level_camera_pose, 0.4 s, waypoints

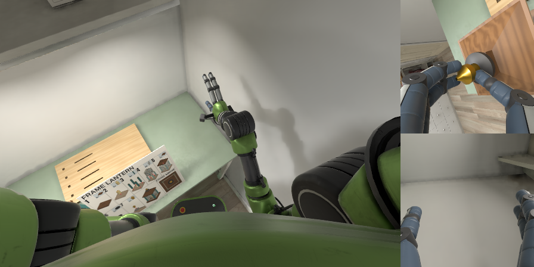R 32 532 445, -38 7 92, -3 -100 7, 126, tips 0 -75 146, 12 74 147, -12 74 147. L -616 740 -49, -64 76 1, 76 65 -1, 17, tips 0 18 144, 12 -16 146, -12 -16 146. Base. Head -8 64. Camera 1017, 0 90 44, 100 0 0
R508633361462507592497400507126t500500500i500500500m500500500 L346685238436576501576565499017t500500500i500500500m500500500 B500500500 E500500

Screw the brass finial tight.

L346685237469577556537564433003t500479490i500517493m500516494 E500499
